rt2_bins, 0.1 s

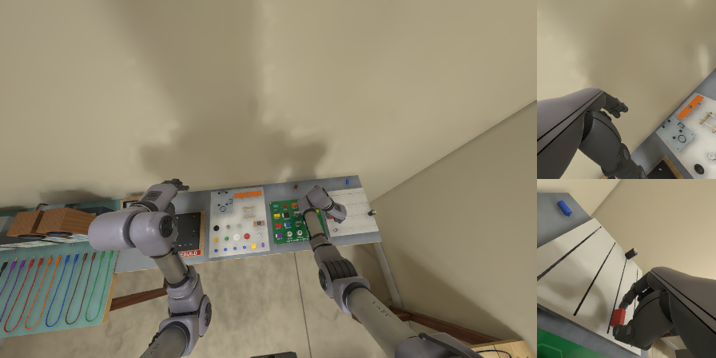R 402 -349 42, -28 -2 -96, -15 -99 6, 13, tips 16 26 124, 22 62 125, 5 45 65, -12 43 57, -28 39 52. L 427 265 373, 6 6 -100, -99 15 -5, 96, tips 15 12 123, 26 -105 124, 5 -106 125, -16 -106 122, -40 -102 103. Base. Head -6 64. Camera 221 -6 930, 43 -4 -90, -10 -100 0

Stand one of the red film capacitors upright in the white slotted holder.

0 128 128 127 129 135 127 255 128 128 128 128 128 128 128 128 128 128 128 128 128 128 128 128 128 128 128 128 128 0 128 128 128 128 128 128 128 128 128 128 128 128 128 128 128 128 128 128 128 128
